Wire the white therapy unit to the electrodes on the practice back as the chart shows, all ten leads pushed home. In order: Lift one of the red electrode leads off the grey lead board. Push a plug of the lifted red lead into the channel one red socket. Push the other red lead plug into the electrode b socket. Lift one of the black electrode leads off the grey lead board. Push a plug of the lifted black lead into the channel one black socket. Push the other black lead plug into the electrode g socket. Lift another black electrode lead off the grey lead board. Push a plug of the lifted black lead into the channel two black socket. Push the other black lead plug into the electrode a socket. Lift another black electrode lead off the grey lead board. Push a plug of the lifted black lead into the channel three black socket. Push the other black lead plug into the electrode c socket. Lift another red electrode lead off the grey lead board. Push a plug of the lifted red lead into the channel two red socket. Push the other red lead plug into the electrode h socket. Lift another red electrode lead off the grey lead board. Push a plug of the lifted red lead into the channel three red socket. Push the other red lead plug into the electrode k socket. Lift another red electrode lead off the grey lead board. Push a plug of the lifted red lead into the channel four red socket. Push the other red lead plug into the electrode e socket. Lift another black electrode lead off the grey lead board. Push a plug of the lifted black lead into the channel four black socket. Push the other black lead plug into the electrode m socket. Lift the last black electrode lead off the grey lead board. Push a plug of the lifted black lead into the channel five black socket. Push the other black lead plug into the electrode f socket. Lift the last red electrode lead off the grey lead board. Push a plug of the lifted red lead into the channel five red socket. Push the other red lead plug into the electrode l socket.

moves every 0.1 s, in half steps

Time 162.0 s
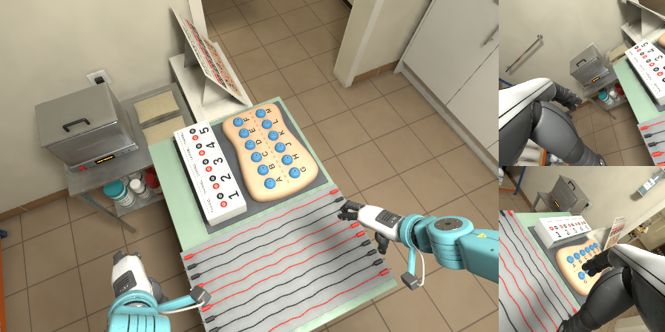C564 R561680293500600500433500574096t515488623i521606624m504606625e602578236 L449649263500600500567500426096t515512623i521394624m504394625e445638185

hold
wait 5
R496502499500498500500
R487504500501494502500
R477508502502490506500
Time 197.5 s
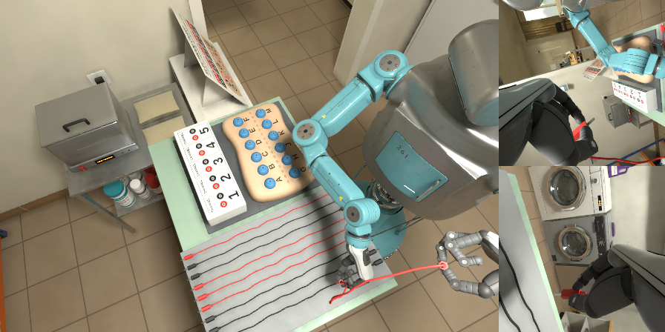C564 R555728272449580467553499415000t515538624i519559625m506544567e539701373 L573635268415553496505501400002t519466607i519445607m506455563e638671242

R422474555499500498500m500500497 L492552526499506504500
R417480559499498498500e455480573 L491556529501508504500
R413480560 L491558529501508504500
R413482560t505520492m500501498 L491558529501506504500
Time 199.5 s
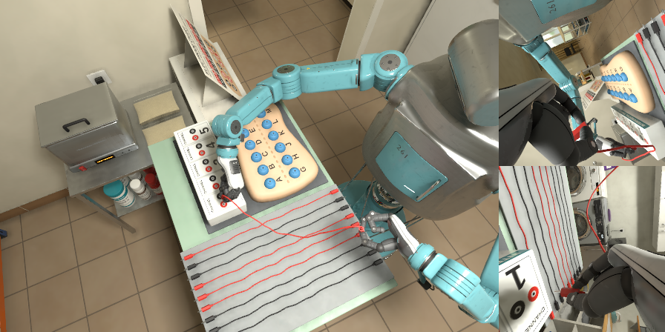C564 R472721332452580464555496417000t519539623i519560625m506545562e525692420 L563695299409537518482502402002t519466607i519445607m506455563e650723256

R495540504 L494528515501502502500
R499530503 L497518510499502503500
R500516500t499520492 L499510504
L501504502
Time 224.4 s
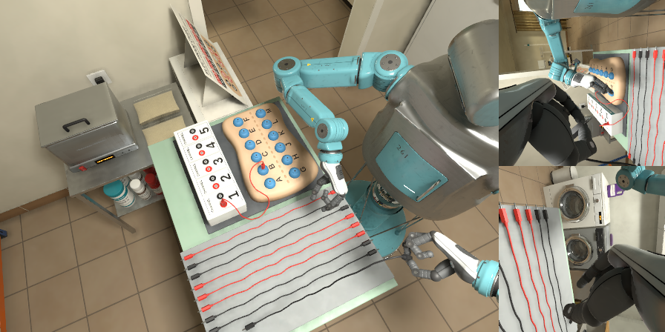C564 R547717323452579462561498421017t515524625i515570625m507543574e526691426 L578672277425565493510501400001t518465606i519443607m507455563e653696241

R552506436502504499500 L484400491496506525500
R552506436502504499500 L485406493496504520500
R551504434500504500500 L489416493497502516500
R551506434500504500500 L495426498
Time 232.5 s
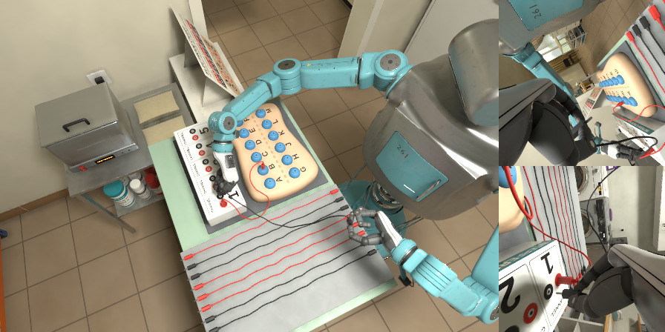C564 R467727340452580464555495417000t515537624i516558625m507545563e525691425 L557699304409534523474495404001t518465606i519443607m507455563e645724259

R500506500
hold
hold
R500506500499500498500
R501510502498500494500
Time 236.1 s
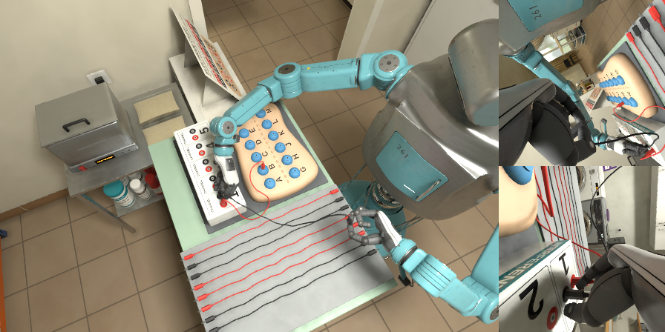C564 R468734340454580461555491417015t515525625i515567626m506543572e527695425 L557699304409534524473495404001t517465606i519443607m507455563e645724259

R500494500m500500502
R503486501
R505472502m500501502
R506458506
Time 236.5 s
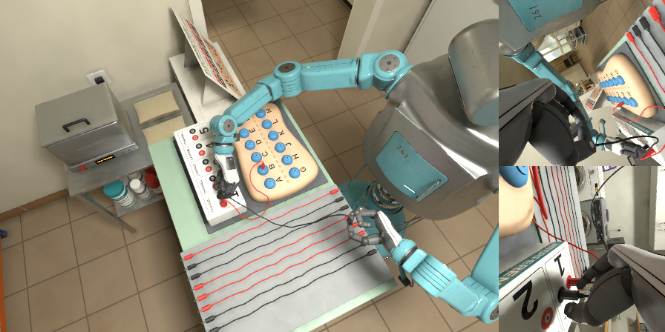C564 R468731341454580461555491417014t515526624i515568625m506543573e526694426 L557699304409534524473495404001t517465606i519443607m507455563e645724259

R510440509
R512426511i500499500e495464523
R521416505e498460524
R530414500499504498500e500462523
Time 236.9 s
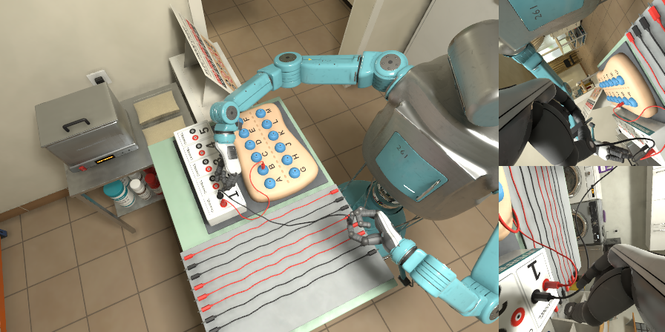C564 R471716342454580461555491417015t515526624i515568625m506544574e526688430 L557699304409534524473495404001t517465606i519443607m507455563e645724259

R551426489501508496500 L500500500
R572442477502512493500
R588452467501514491500
R595456463501516491500
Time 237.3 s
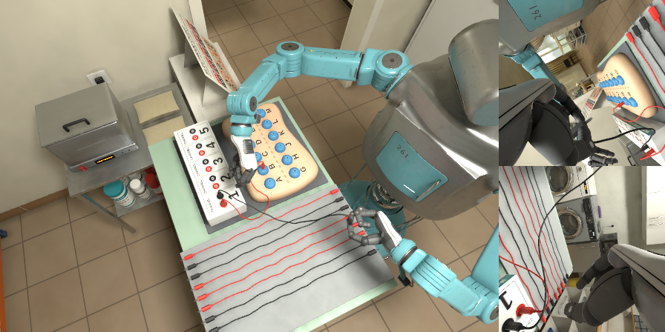C564 R485703338454582466547490412014t515526624i515567625m506544574e526681435 L557699304409534524473495404001t517465606i519443607m507455563e645724259

R598458460501516489500
R598458460501516489500
R598458460501516489500
R598458460501516489500e491468467
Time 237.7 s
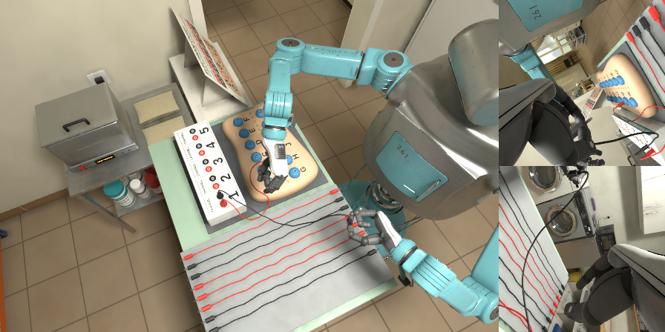C564 R506694330455585472536488407014t515526624i515567625m506544574e525676432 L557699304409534524473495404001t517465606i519443607m507455563e645724259

R598460460499516490500e491464455
R598460460501516489500e491462448
R596460460501516489500e492464435
R596458460501516489500e496460427
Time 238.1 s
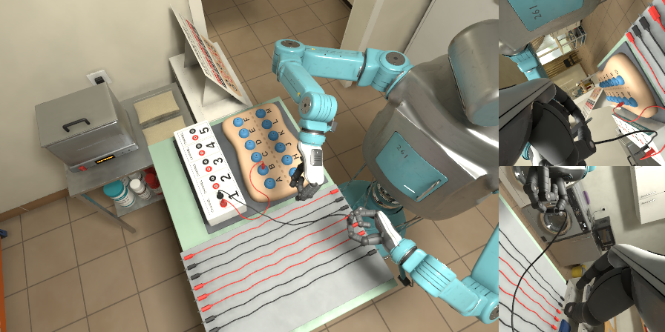C564 R527685321458588477523486404014t515526624i515567625m506544574e523669421 L557699304409534524473495404001t517465606i519443607m507455563e645724259

R598458460501516491500
R598458460501518491500
R598458460501518489500
R595460463501516489500
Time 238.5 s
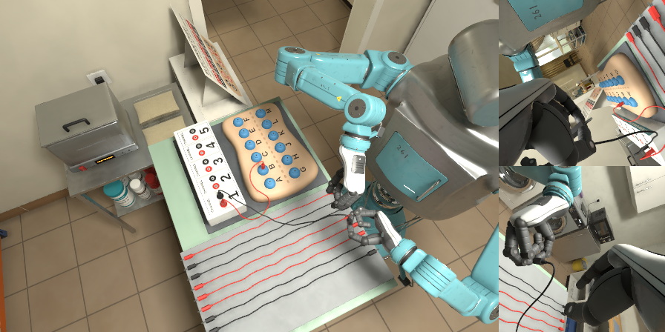C564 R548676313462591483510486402014t515526624i515567625m506544574e525658402 L557699304409534524473495404001t517465606i519443607m507455563e645724259

R583474465499514492500
R565492469500512494500
R535520477501508496500
R508542487
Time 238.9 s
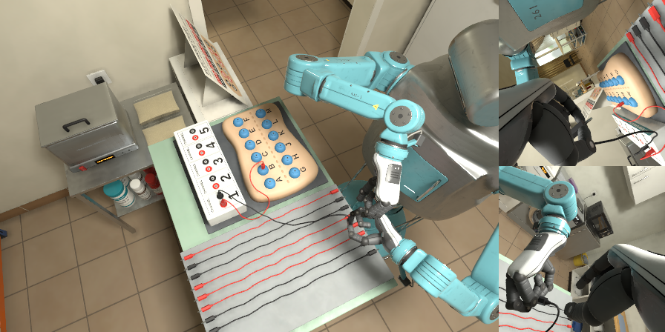C564 R562675307465593487500486401014t515526624i515567625m506544574e530652389 L558699304409534524473495404001t517465606i519443607m507455563e645724259

R494544494e494520500
R493530498e494512506
R497516499
hold
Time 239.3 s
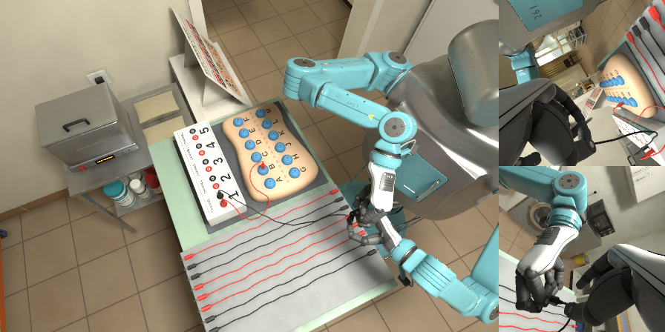C564 R561681306465593486500486401014t515526624i515567625m506544574e529655389 L557699304409534524473495404001t517465606i519443607m507455563e645724259

hold
hold
R496514501497502497500
R492532501492504494500
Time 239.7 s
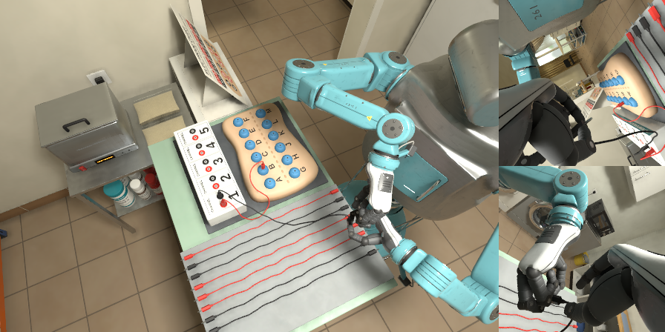C564 R561684306466593485499484401014t515526624i515567625m506544574e529656389 L557699304409534524473495404001t517465606i519443607m507455563e645724259

R489542499
R492542496
R495536493497500499500
R497530492
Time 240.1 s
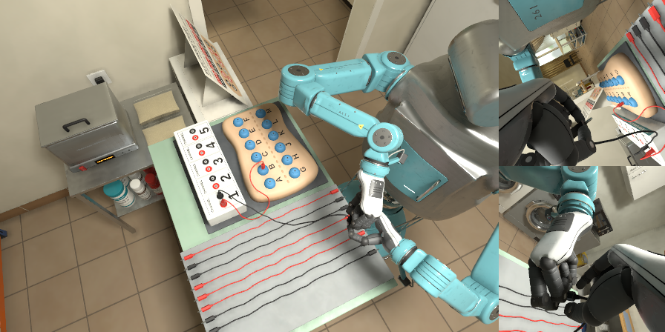C564 R559692305468593483498481402014t515526624i515567625m506544574e527663391 L557699304409534524473495404001t517465606i519443607m507455563e645724259

R497518497
hold
hold
hold
R500500500t500505500i500495500 Lt502489494i502511493
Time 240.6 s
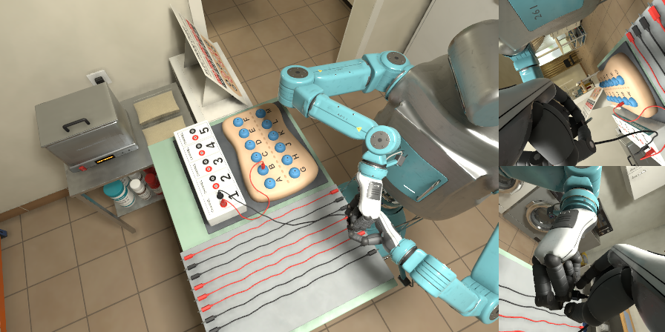C564 R559693304468593483498481402014t515526624i515567625m506544574e526664391 L557699304409534524473495404001t517465606i519443607m507455563e645724259

R500500500501500502500
Ri500495500
Rt500504500i500495500
Rt500504500i500495500
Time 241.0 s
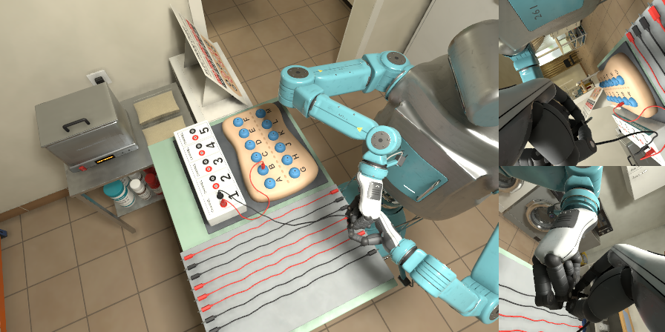C564 R559693304467593483498481402006t515532624i515561626m506544574e527664391 L557699304409534524473495404001t518465606i519443607m507455563e645724259

Rt500504500i501495500
Rt500504500i500499500
Rt500504500
Rt500502500
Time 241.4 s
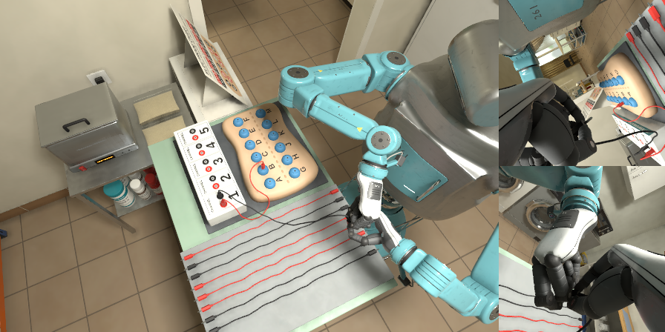C564 R559693304467593483498481402002t515535625i515560626m506544575e527664390 L557699304409534524473495404001t518465606i519443607m507455563e645724259

Rt500505498i501491497m500500499
Rt501511496i503484495m500500497
Rt502516494i504480493
Rt502518493i504480492m500500497 Lt501491496i502509495
